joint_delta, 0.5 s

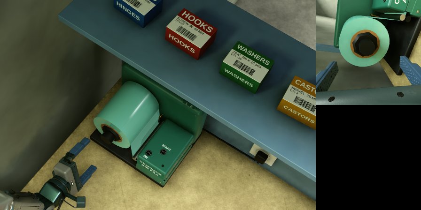R joints 71 33 -12 127 9 -56 -105, 123 -609 163, 0 -98 -21, -31 20 -93, 110. Torso joints 569. Camera -313 -164 1627, 22 -43 -88, -82 -57 7

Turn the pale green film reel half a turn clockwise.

R516601494407489402532463
